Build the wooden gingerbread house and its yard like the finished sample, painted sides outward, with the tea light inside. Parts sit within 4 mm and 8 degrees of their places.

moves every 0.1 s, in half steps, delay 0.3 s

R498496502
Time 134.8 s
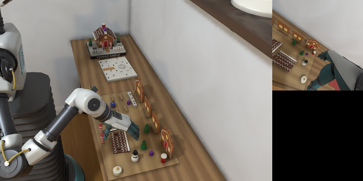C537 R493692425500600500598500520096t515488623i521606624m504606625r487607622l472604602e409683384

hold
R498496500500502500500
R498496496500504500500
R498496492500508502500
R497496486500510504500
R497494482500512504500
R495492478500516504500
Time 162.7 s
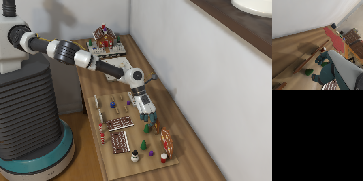C537 R523719476500600500554500416038t515521625i524573626m506574625r490541566l478540560e429647506

hold
R492502500
R492510500
R492522500
R494530502
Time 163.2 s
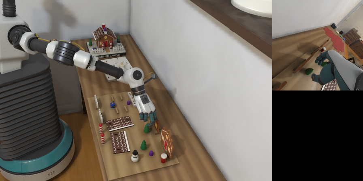C537 R523719476500600500554500416038t515521625i524573626m506574625r490541566l478540560e429648505

R494538504
R494542504t500505500i500494500m500495500
R492536502
R492528500t500505500i500494500m500495500
R494516502t500503499i500498499m500498499
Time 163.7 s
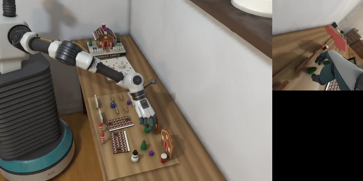C537 R523727476500600500554500416037t515521625i524573626m506573625r490541566l478540560e431649508

R494508502t500507498i499496499m500496499r500500498l501500499
Rt500502500i500498500m500499500r500499500l501500500
Rt500505499i500496499m500497499r500500499l500500499
Rt501509498i499495499m500495499r500500497l500500497
Rt501512497i499494498m500494498
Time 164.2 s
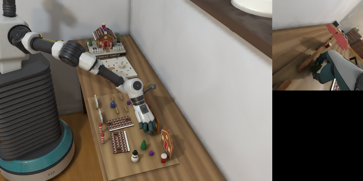C537 R523734476500600500554500416021t515530623i523565625m506566625r490541565l479540559e434651511

Rt501508498m500497499r500500497
Rt501505499i500494499r500500497l501501498
Rl501501498
Rt501506499r500500497l500501498
Rm500497500l500500498
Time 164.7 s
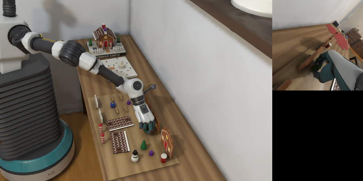C537 R523734476500600500554500416016t515532623i524563625m506563624r490540562l479540556e434651511

Rt501507498r500501497l500500498
R492494502
R492488502t501508498i499494499l500501498
R492478502r499501499
R492460502
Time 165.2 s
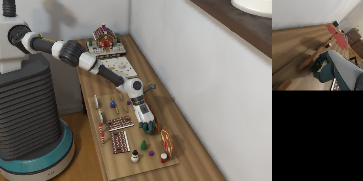C537 R523733476500600500554500416016t515532624i524562625m507562625r490541558l479541553e434651511

R492446502
R492430502m500497499r500501499
R492422502
R494416502
R494416504
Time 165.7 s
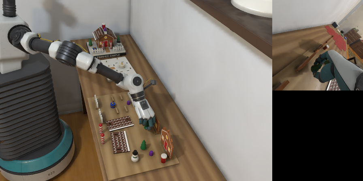C537 R523726476500600500554500416015t515532624i524562626m507562625r490542557l478542551e431649508

R497422512498496500500
R503432526496492500500
R511450547494484498500
R520464569494478496500
R525480592494472494500
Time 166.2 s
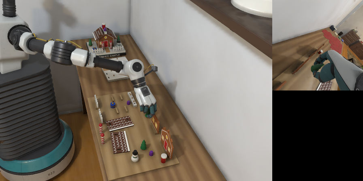C537 R523707478500600500555499416015t515532624i524562626m507562625r490542556l478542551e426646503

R526488608492468492500t503508498i498494498r500501500
R522496615494464492500
R517498617494464494500
R509496617496464494500t502510497i499493497m499496498
R503498618498466496500t501512497i499492497
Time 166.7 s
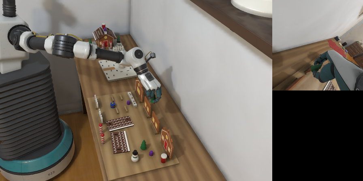C537 R530701498506600494572492431015t515532624i524562626m507562625r490543556l478542551e427640506

R495498618498466496500t501510498i499493498
R491500618498464496500t501509498m500498499
R484506613500464496500
R476512613502466498500t501510497i499492498m500497499
R468520610502466500500t501511496m500496498
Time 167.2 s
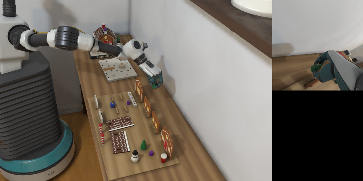C537 R532702527511599493589487456015t516532624i524562625m506561624r490543556l478542551e430633513

R464526608502466500500t501510497m500497499
R458532606502466502500t502511496m500496498
R452532603502468502500i498491497
R446532599502468504500t502512497
R440532597502468504500
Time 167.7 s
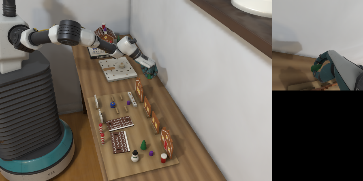C537 R526707555514599497598486483015t515532624i524562626m506562624r490543556l478542551e431629519

R433534592504468504500
R429532586504468506500t501510497i498492498m500497499
R425532582504468508500t501512496i498492497m500496499
R424532578502468508500
R428532566502474506500i499491497
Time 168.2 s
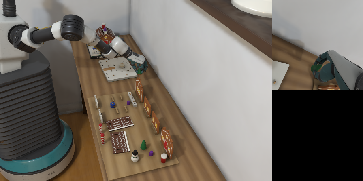C537 R512716580510599502599489510014t515532624i524562625m506561624r490543556l478542551e434627526

R441528553502478506500
R458524534502486504500
R475520521502490502500t502507498i499493498m500498499
R487514509
R494508504
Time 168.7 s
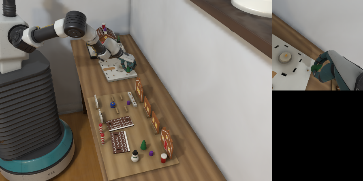C537 R496725596504600504594495533014t515532624i524562625m506561625r490543556l478542551e436626533

Rt501508498
hold
hold
hold
hold
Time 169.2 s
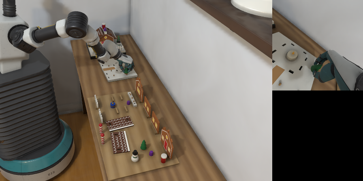C537 R494728598503600505593495535015t515532624i524562625m506561624r490543556l478542551e437627535

R502496498
hold
hold
hold
R498496500
hold
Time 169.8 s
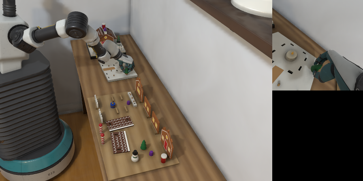C537 R494728598503600505593495535015t515532624i524562625m506561624r490543556l478542551e437627535

hold
R500496500498500500500
R502496502494500500500
R502496502494502498500
hold
R500498500
R498500500
R498502500
R498502500
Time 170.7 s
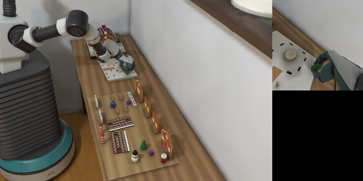C537 R495728598504600502594496535015t515532624i524562625m506561624r490543556l478542551e437626537

R498502500
R498504500
R498506500
R498508500
hold
